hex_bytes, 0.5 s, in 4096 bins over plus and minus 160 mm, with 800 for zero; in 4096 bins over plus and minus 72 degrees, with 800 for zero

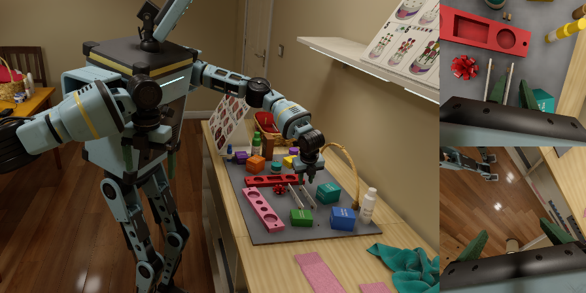R -167 435 739, 0 100 0, 96 0 -29, 110. L 361 687 1110, 11 96 27, 98 -14 12, 30. Base. Camera 1576, 1 44 90, 100 -3 0

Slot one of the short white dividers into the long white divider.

8008008008008008000007BD7E48B27FD806807BA1800800800
